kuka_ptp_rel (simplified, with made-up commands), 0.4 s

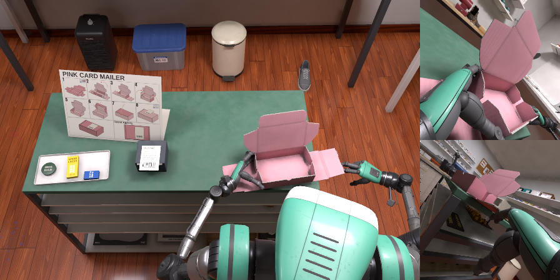R joints 39 39 -33 46 138 -77 -109, 539 -256 791, 23 67 -71, 23 67 71, 96, tips 15 -12 123, 24 106 124, 6 106 125, -10 40 66, -22 39 59. L joints 4 37 -18 104 117 -23 -1, 496 98 886, 13 -98 -13, -99 -13 -4, 96, tips 14 33 109, 22 -124 112, 4 -125 112, -12 -121 113, -28 -117 93. Torso joints 252. Base. Camera -267 216 2237, 55 6 -83, 8 -100 -2

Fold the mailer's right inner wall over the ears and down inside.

R: PTP_REL {A1 6.80, A2 0.03, A3 -1.97, A4 0.67, A5 -3.63, A6 -6.43, A7 5.52}
R: GRIP(84.5)
R: SET_thumb({thumb_x 0.0, thumb_y 15.3, thumb_z 3.1})
R: SET_index({index_x -0.6, index_y -11.4, index_z 2.8})
R: SET_middle({middle_x -0.2, middle_y -10.8, middle_z 1.3})
R: SET_ring({ring_x 0.0, ring_y 0.0, ring_z -2.3})
R: SET_little({little_x 0.7, little_y 0.0, little_z -2.0})
